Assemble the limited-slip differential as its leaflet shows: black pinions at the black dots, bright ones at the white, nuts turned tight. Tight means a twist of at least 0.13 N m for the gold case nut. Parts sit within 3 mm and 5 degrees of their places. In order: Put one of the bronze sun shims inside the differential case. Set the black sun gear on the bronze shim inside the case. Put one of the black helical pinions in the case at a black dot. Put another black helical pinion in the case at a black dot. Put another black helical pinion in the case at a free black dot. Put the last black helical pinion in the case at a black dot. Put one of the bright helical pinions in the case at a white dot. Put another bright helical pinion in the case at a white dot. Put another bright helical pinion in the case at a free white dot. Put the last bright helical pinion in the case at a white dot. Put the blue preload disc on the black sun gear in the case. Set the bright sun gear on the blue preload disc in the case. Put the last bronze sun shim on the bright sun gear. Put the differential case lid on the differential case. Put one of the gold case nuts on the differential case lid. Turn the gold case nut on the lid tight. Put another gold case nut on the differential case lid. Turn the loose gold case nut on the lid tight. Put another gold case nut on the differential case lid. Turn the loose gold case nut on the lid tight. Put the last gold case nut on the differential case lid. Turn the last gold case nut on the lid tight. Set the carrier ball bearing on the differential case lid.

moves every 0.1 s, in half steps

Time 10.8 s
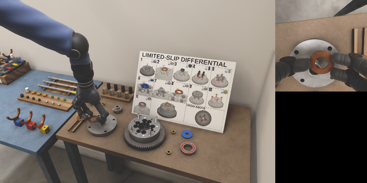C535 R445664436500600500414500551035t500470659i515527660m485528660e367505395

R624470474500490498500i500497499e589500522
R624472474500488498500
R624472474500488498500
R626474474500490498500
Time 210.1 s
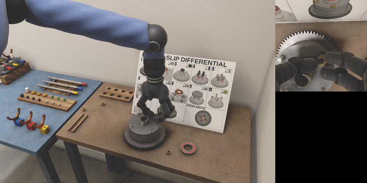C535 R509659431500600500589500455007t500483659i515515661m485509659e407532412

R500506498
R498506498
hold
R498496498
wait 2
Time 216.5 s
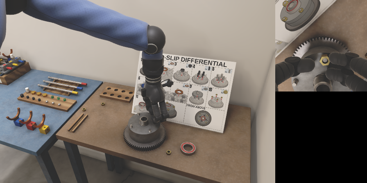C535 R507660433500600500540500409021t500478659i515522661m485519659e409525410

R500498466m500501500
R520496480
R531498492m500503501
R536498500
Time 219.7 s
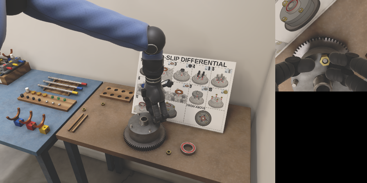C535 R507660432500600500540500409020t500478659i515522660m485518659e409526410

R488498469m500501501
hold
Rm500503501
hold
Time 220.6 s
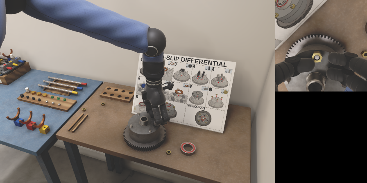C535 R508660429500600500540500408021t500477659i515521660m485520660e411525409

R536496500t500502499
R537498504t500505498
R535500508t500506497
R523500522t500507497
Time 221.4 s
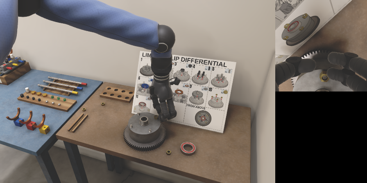C535 R515661437500600500540500408019t500480658i515521660m485521660e417527410

R463496494
R464498484m500493497
R467498476m500490496e484496500
R476498468m500490496
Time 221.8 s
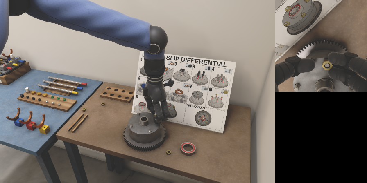C535 R508661434500600500540500409022t500478659i515521660m485522660e411526410

R486496461m500496499
R502496468m500500501
R520496480m500502502
R531498492m500502501
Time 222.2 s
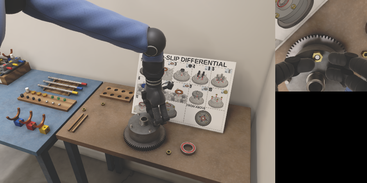C535 R508660429500600500540500409021t500476659i515521660m485519660e410525409

R536498500t500502499
R537500504t500505498
R533502508t500506498
R523500524t500507498
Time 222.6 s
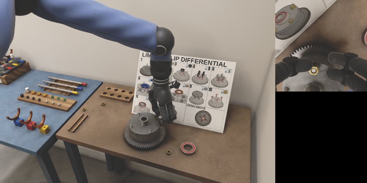C535 R514661431500600500540500408024t500474660i515521660m485520660e417526409

R506496538
R488494534t500501500
R474496519t500499500
R466496504t500498500
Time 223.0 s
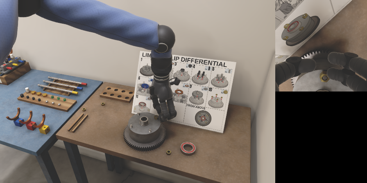C535 R515661437500600500540500408020t500480658i515521660m485523661e417527410

R463496494
R462496484m500493497e480496500
R467498476m500490496
R476498468m500490496
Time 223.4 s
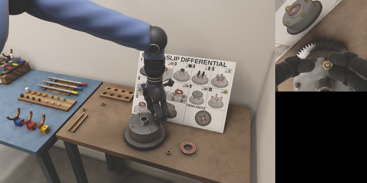C535 R508661434500600500540500408022t500478658i515521660m485522660e411525409

R486498461m500496499
R502496468m500500501
R520496480m500502502
R529498493m500502501
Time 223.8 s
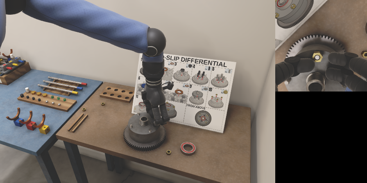C535 R508661429500600500540500409021t500476659i515521660m485519660e410525410

R536498500
R537500504t500505499
R533500508t500506499
R523500524t500507498
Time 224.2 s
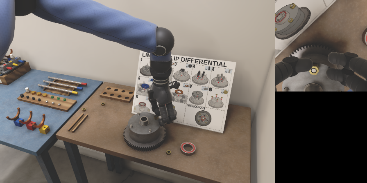C535 R515661431500600500540500408022t500476659i515521660m485520660e417527409

R508496537
R488496534t500500499
R474496519t500499500e494504503
R466496504e486498502
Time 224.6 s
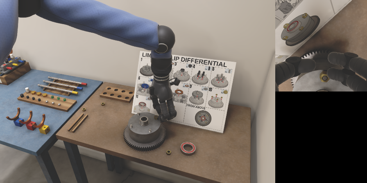C535 R515661437500600500540500408019t500479658i515521660m485522661e417527410

R463496494
R462496484m500493497
R467496478m500490496
R476496468m500490496
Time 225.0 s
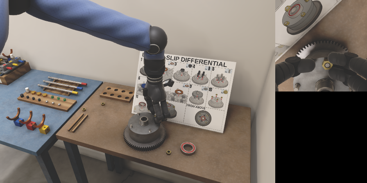C535 R508661434500600500540500408021t500478658i515522660m485522660e411525410

R486498461m500496499
R502498468m500501501
R522496481
R532498494
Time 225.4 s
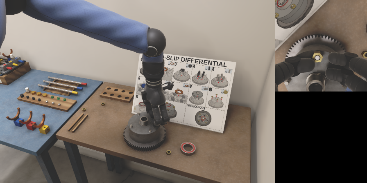C535 R508661429500600500540500409021t500476659i515521660m485519660e410525410

R532498502
R517498510
R498498514t500505499
R472498501t500505499
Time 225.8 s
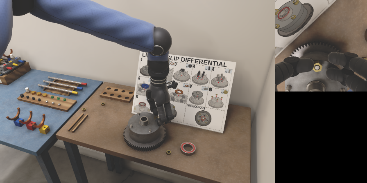C535 R512661431500600500540500409022t500476659i515521660m485520660e414526410

R460496482e476498501
R479496478t500501500
R512496485
R534498494t500499500
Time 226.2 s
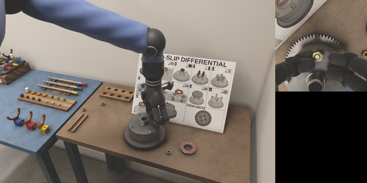C535 R507661429500600500540500408019t500479659i515521660m485520660e410525409

R538500502
R519500512
R498500514t500506498
R472496501
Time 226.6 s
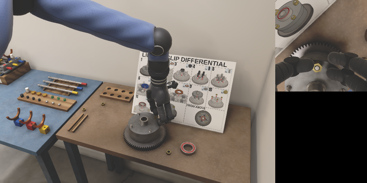C535 R512661432500600500540500408021t500477659i515521660m485520660e414526410

R460494482t500503499
R479494478
R512498485
R534500494t500499500
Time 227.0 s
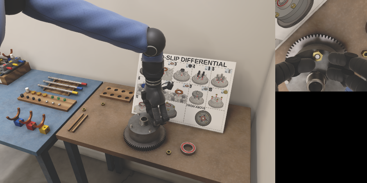C535 R508660429500600500540500409021t500477659i515521660m485520660e410525410

R538500502t500501500
R521500512e532508500
R502500516t500506499e516506500
R491498513
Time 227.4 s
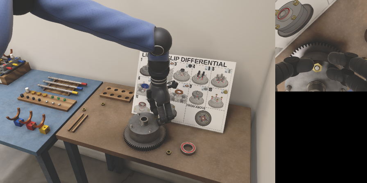C535 R512661432500600500540500408021t500477659i515521660m485520660e414526409

Rt500504499
Rt500500499
Rt500498500
hold
hold
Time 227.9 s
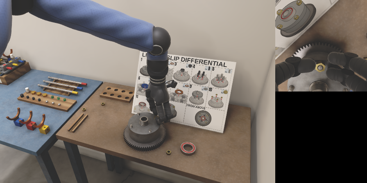C535 R511661433500600500540500408019t500479658i515521660m485520660e414526409

R498496498500486500500
R498496498500468500500
R496498500500442500500
R494498503500422500500e494540515
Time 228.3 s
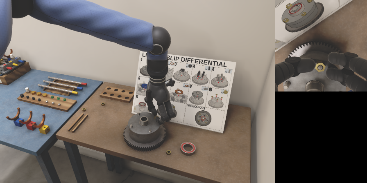C535 R511661433500600500560500420020t500478658i515521660m485520660e412529411

R494498503500410500500
R494496503500412500500
R496498500500432500500
R498498500500456500500e505522506
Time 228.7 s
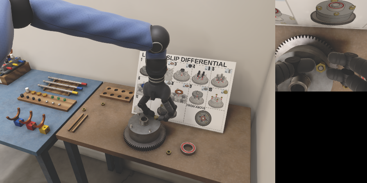C535 R510661434500600499594500467020t500478658i515521660m485520660e409537413

R500496498500478500500
R500496498502492500500
hold
R498496498
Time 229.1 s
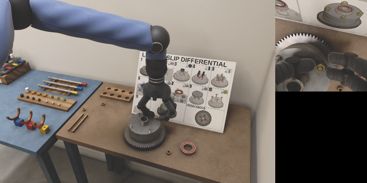C535 R510661434500600500597500477020t500478658i515521660m485520660e408537413

Rt500504500i500496500m500496500
Rt500505500i500495500m500495500
Ri500495500
Rt500504500i500495500m500495500
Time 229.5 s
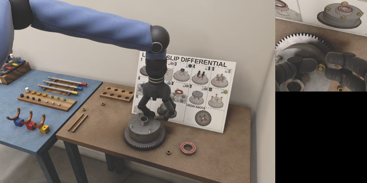C535 R510661434500600500597500476012t500482658i515517660m485517660e408537413

Rt500498500i500495500m500501500
Ri500495500m500501500
Ri500495500
Ri500495500
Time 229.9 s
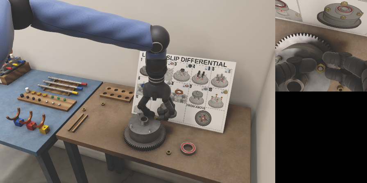C535 R510661434500600500597500476011t500480658i515511660m485517660e408537413

Rt500501500i500500499m500499500
Rt500508497i500496497m500493497
Rt500515493i500491494m500488494
Rt500518490i500487493m500485492
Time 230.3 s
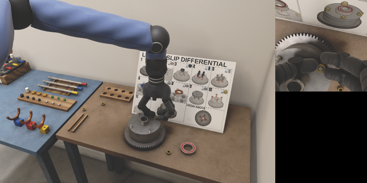C535 R510661434500600500597500476007t500483658i515508658m485516660e408537413

hold
Rt500517489i500493497m500483491
Rt500517489m500481491
Rt500518489
Ri500496498m500480490
R502498496500506500500
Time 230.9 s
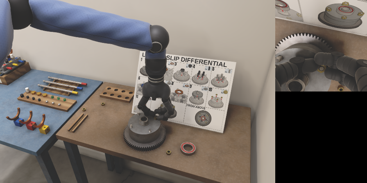C535 R510661434500600500597500477000t500485659i515498654m485517661e408537413

R504498496500514500500
R504498496500524500500
R504498496500532500500
R504498496500538500500
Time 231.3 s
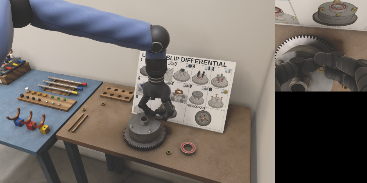C535 R510661434500600500594500465000t500485659i515498655m485517661e409535413

R503498494500538500500
R503498494500538500500
R503498494500538500500
R503498494500538498500e518490496
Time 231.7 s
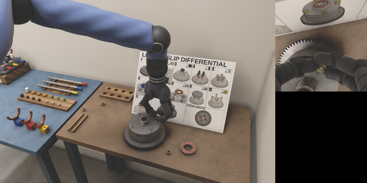C535 R511661434499600500579500439000t500485659i515498655m485517661e411532412

R501498494500538498500
R501498494500538500500
R501498492500536500500
R501498492500534500500
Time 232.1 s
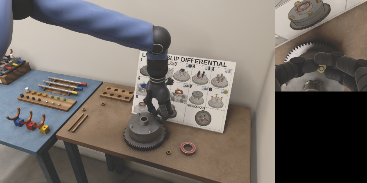C535 R511661434500600500560500420000t500485659i515498655m485517661e413529411

R501498492500526500500
R499498494500516500500
hold
hold
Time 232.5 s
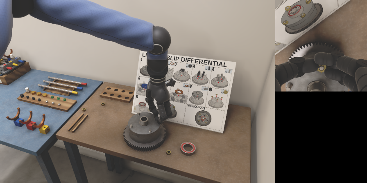C535 R511661433500600500550500414000t500485659i515498655m485517661e413528410

R499496494t500514491i500497498m500484492
R499492494t500505498i500499500m500494498
R499484494t500499500i500501500m500501500
R499478494500508500500t500498500i500502500m500503500
R502476486500532500500t500497499i500504500m500505500
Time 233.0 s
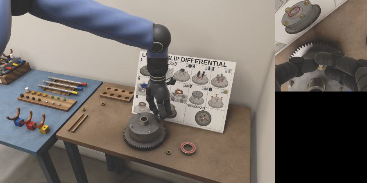C535 R511659433500600500549500413002t500484660i515499655m485517661e413526410

R505478471500560500500t500495499i500510501m500507500e523468485
R510496445500580500500t500491499i500519503m500509499e532466482
R515518416500586500500t500493500i500520504m500505499e541476485
R519534399500584500500t500496500m500501499
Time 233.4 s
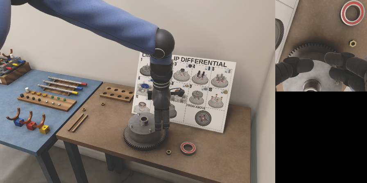C535 R514660420500600500491500400024t500475659i515517658m485525661e417518406

R521540397500574500500i500508502
R518548405500546500500
R514550424498518498500i500502501
R507542453498502498500
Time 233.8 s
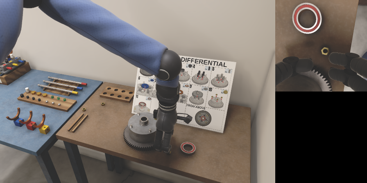C535 R518670402500600500463500407026t500475659i515523660m485524660e425521406

R502530480
R499514492
R500504496500500500500
Ri500501500
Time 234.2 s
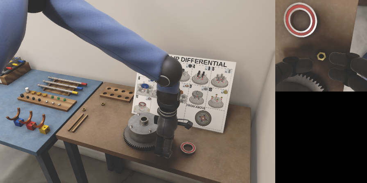C535 R518674401500600500464500407026t500475659i515523660m485524660e427524407

hold
R498498498e510502499
R498508498
R498520498500498500500
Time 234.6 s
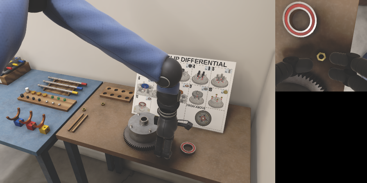C535 R518675401500600500464500407027t500475659i515524660m485524660e428524407

R498526500
R498522500
R500512498
hold
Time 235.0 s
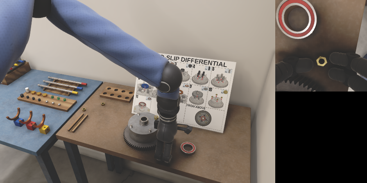C535 R518680401500600499465499406027t500475659i515524660m485524660e429528408

hold
hold
R498496498t500504500i500496500m500496500
Rt500505500i500495500m500495500
Rm500495500
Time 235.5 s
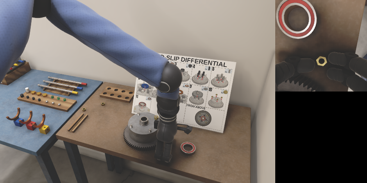C535 R518680401500600500465500406021t500478659i515521660m485521660e429528408

Rt500503500i500495500m500495500
Rt500503500i500495500m500495500
Rt500503500i500495500m500495500
Rt500503500i500495500m500495500
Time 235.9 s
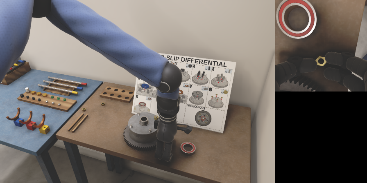C535 R518679401500600500465500406011t500482659i515515660m485515660e429528408

Rt500499500i500500501m500495500
Ri500501500m500495500
R498498498m500495500
R500500498t500501499i500499499m500498500
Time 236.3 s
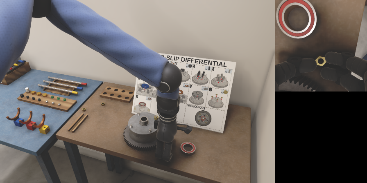C535 R518679401500600500465500406010t500480659i515516660m485510660e429528408

Rt500503499i500497499m500500499
Rt500504499i500496499m500499499
R498500498t500504499
Ri500496499
R498498498
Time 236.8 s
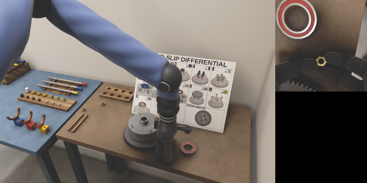C535 R518680401500600500465500406007t500482659i515515660m485508659e429528408

hold
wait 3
R498490498
R498478498500502500500
R492454503502504500500
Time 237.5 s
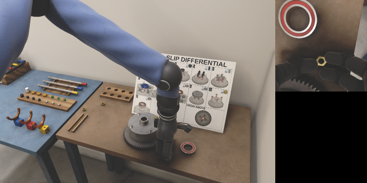C535 R518677401500600500464500407007t500482659i515515661m485508659e428527408

R483434508502506500500
R462416522500508500500
R446408536498510500500
R435414548500508500500e436442481
